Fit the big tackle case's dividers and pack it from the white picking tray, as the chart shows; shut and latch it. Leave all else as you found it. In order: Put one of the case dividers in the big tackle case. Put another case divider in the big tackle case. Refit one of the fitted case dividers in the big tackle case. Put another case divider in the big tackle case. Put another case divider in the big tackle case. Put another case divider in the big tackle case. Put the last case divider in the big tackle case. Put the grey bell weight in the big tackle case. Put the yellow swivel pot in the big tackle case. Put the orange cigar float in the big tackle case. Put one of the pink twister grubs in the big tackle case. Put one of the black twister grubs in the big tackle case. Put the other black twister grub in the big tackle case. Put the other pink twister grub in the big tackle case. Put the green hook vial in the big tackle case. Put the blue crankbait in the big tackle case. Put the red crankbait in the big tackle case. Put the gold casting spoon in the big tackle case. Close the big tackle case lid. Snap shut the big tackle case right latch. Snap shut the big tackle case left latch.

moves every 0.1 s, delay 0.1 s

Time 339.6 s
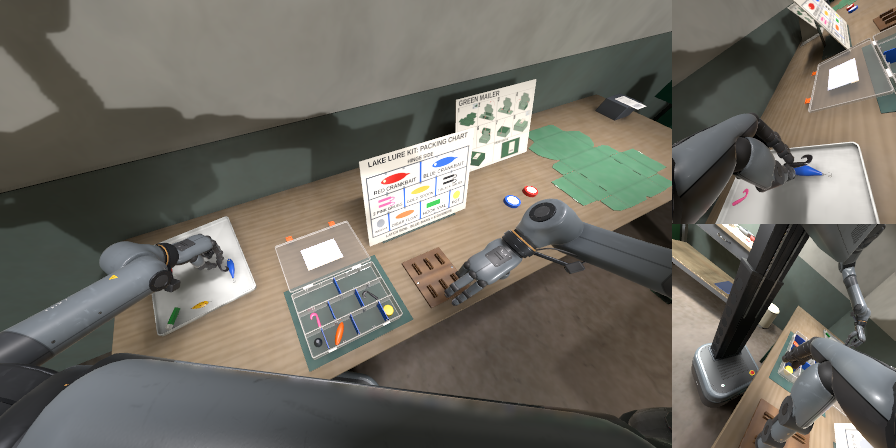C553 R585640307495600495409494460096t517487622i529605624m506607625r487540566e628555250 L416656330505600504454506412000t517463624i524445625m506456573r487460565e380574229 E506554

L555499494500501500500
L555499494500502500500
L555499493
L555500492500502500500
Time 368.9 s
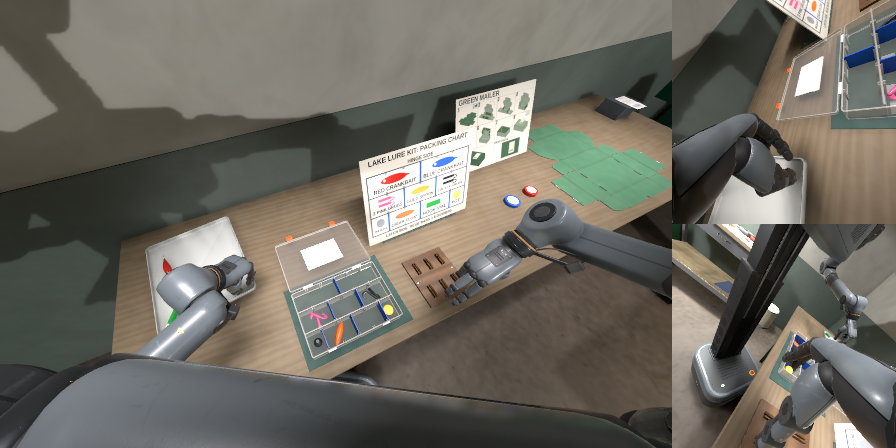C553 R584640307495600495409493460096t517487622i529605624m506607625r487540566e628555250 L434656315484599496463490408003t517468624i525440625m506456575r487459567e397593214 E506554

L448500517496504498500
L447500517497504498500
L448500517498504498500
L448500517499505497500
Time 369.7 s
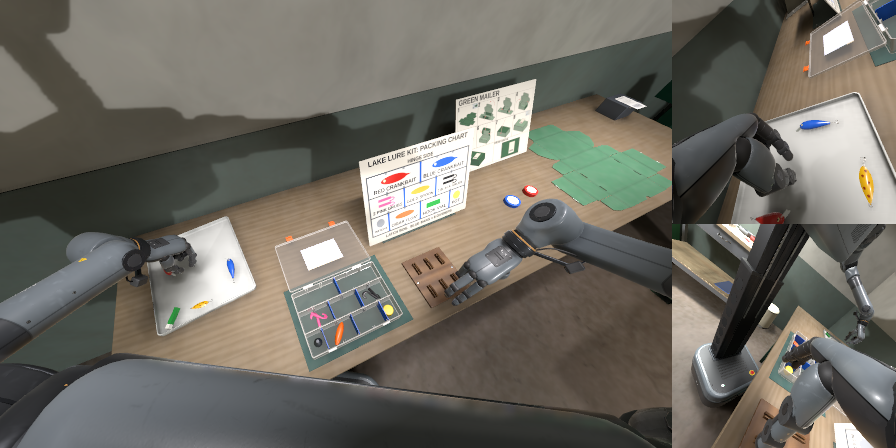C553 R584640307495600495409493460096t517487622i529605624m506607625r487540566e628555250 L389656329490599494450490414003t517468624i525440625m506456575r487459567e378569231 E506554

L448499516503504495500
L452501515503504495500
L458503513503504495500
L468506510502503497500
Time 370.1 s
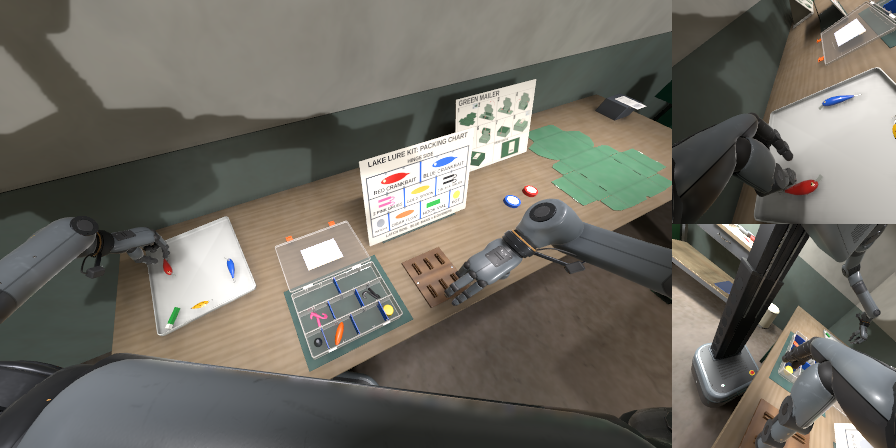C553 R584640307495600495409494460096t517487622i529605624m506607625r487540566e628554250 L367656336498600499444498417003t517468624i525440625m506456575r487459567e378573240 E506554

L478510507
L488512503500501500500
L496512501
L500510500
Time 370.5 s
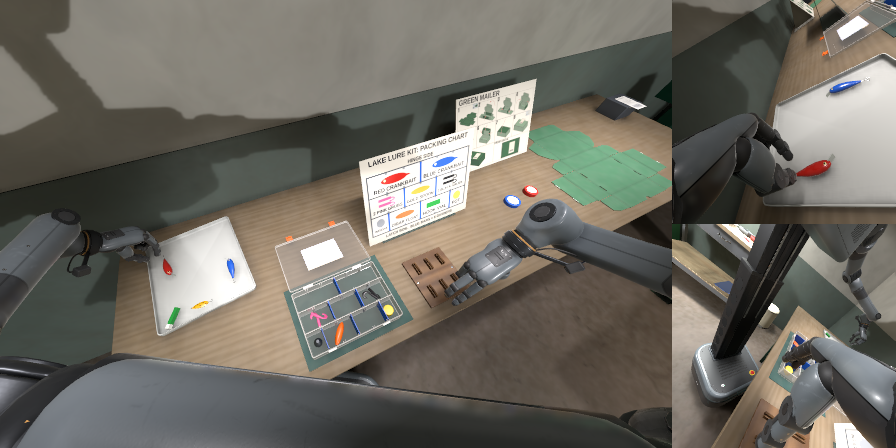C553 R584640307495600495409494460096t517487622i529605624m506607625r487540566e628554250 L359661339500600500442500418003t517468624i525440625m506456575r487459567e381579248 E506554

L500507500
L500504500
hold
hold
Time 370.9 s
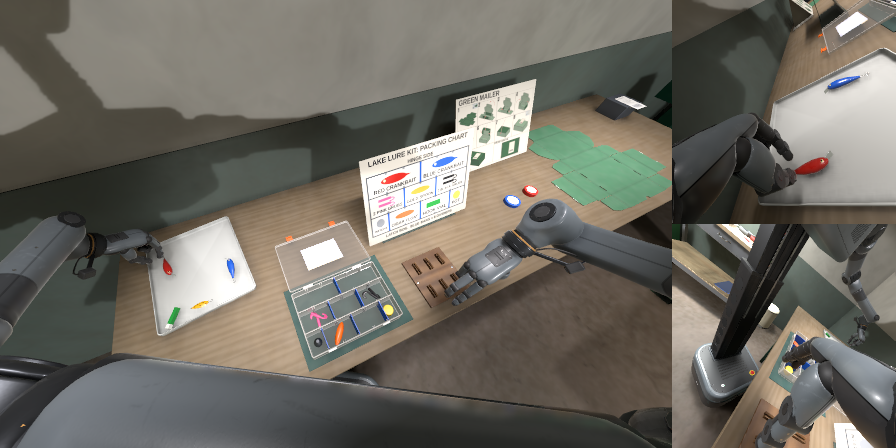C553 R584640307495600495409493460096t517487622i529605624m506607625r487540566e628555250 L359663339500600500442500418003t517468624i525440625m506456575r487459567e382581250 E506554

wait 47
L500498500
L498497501
L491498505
L485500511
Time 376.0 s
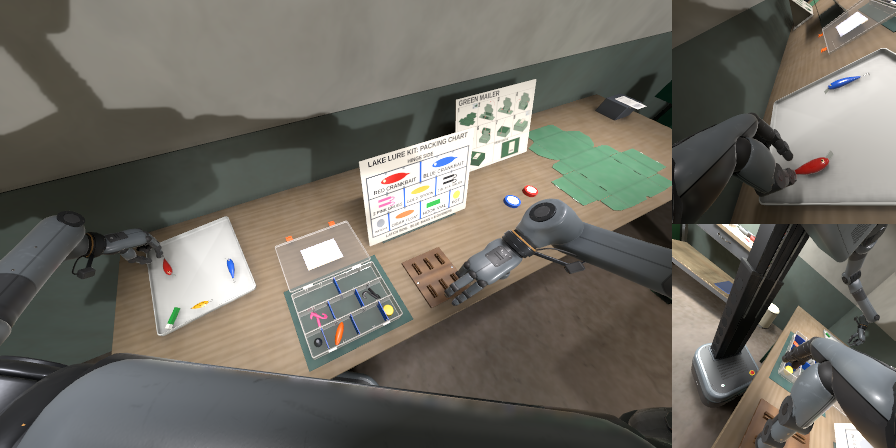C553 R584640307495600495409493460096t517487622i529605624m506607625r487540566e628555250 L359663339500600500442500418003t517468624i525440625m506456575r487459567e382581250 E506554

L482501514
L482502514
L485501511
L490500507
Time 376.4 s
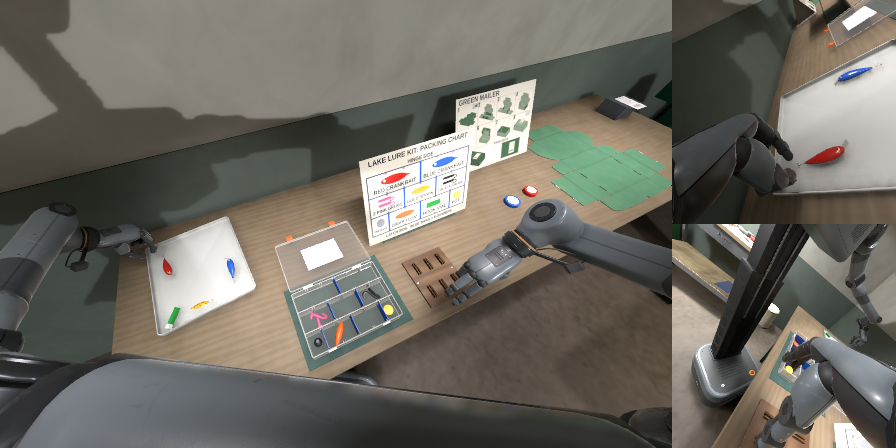C553 R584640307495600495409494460096t517487622i529605624m506607625r487540566e628554250 L352663344500600500442500418003t517468624i525440625m506456575r487459567e384582261 E506554

L495500503
hold
hold
hold
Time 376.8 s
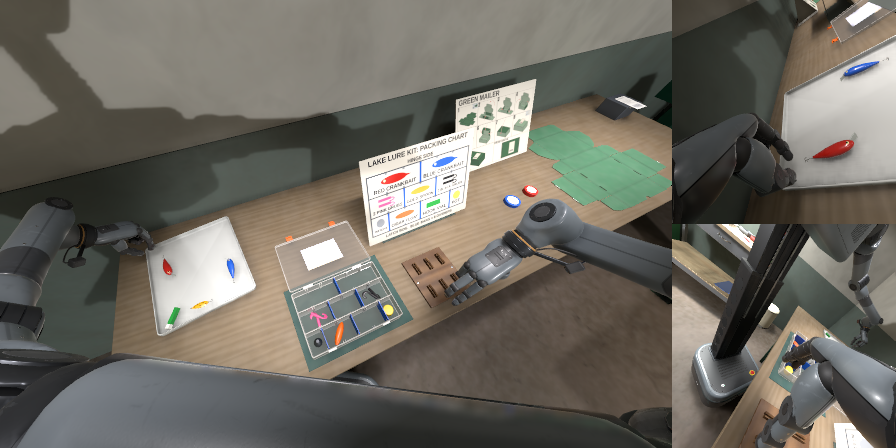C553 R584640307495600495409494460096t517487622i529605624m506607625r487540566e628555250 L349663346500600500442500418003t517468624i525440625m506456575r487459567e386582267 E506554

hold
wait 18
L509503493501498499500t500499500i500501500
L519506486502497498500
L526508480503496497500
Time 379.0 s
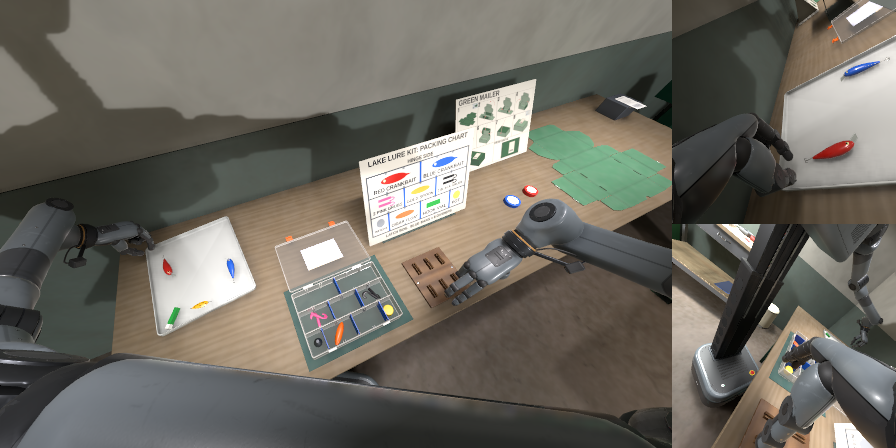C553 R584640307495600495409493460096t517487622i529605624m506607625r487540566e628554250 L351664345500600500443500418003t517468624i525440625m506456575r487459567e385582263 E506554

L529509480503496497500t500499500e495502459
L525513483502498498500e498502472
L518516489e501505486
L510517495500500499500
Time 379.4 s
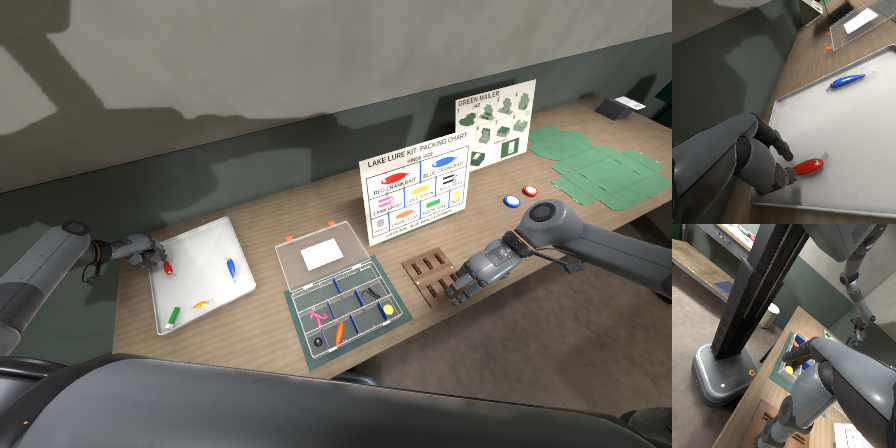C553 R584640307495600495409494459096t517487622i529605624m506607625r487540566e628555250 L362668338503600504447505415002t517467624i525441625m506456575r487459567e383584248 E506554

L504514499
L500507499
L500502499
hold
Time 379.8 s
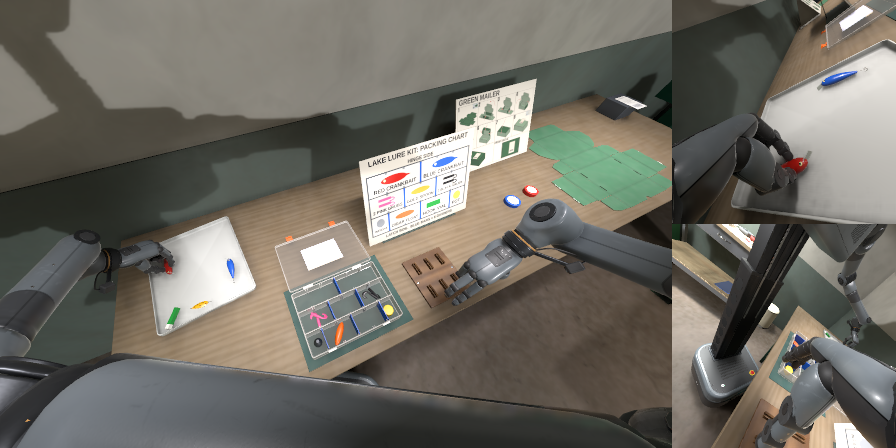C553 R584640307495600495409493460096t517487622i529605624m506607625r487540566e628554250 L364673336504600504447505415002t517467624i525441625m506456575r487459567e384586247 E506554

hold
hold
hold
Li500500499
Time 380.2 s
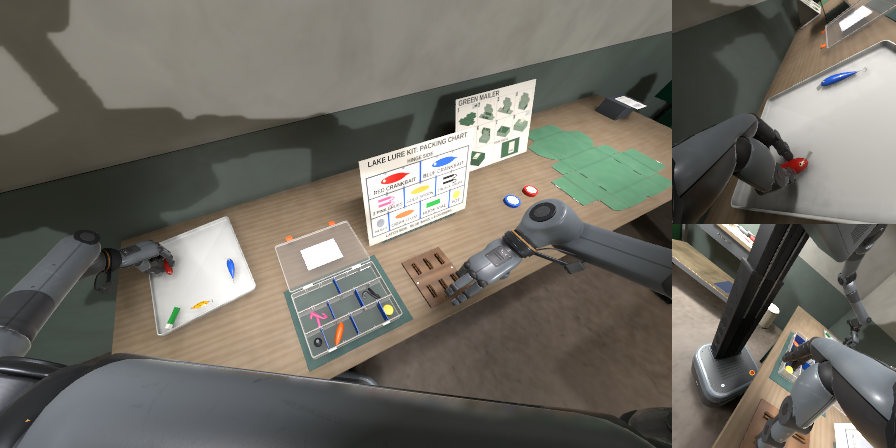C553 R584640307495600495409493460096t517487622i529605624m506607625r487540566e628555250 L364673336504600504447505415002t517467624i525441625m506456575r487459567e384586247 E506554

hold
hold
Lt500500499
hold
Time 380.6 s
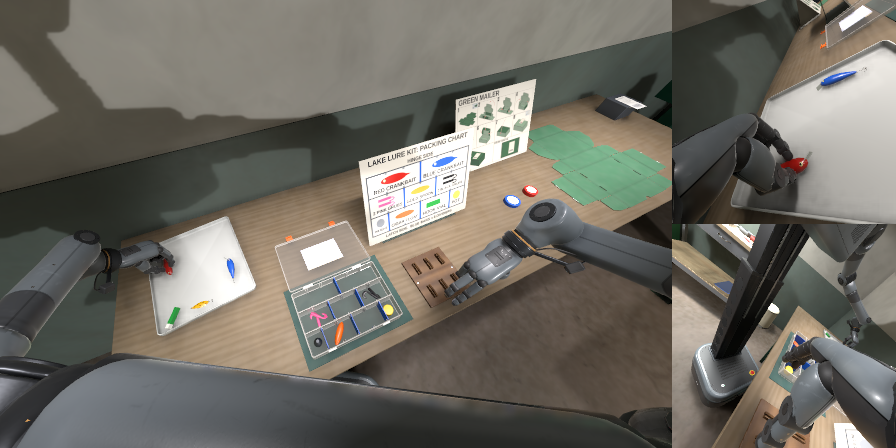C553 R584640307495600495409493460096t517487622i529605624m506607625r487540566e628555250 L364673336504600504447505415002t517467624i525441624m506456575r487459567e384586247 E506554

L500501500
Lt501497500i500501500m500500499r500500499
L501500501m500500497r500500498
L503500502t500497500r500500497
